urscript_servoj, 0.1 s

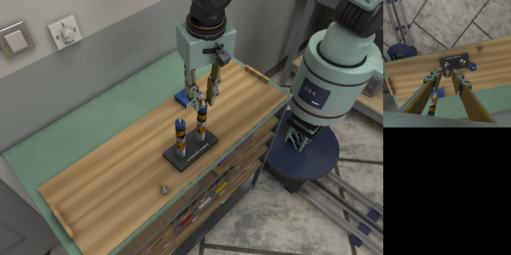R joints 10 25 105 0 50 -80, 720 -121 226, -1 0 -100, 94 -34 -1, 35. Torso joints 86. Camera 1145 269 858, -42 -43 -80, -72 69 0
servoj([0.1749, 0.4341, 1.8400, 0.0016, 0.8729, -1.3968])
rq_move(204)
set_torso([0.086])

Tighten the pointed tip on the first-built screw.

servoj([0.1740, 0.4342, 1.8399, -0.0011, 0.8730, -1.7516])
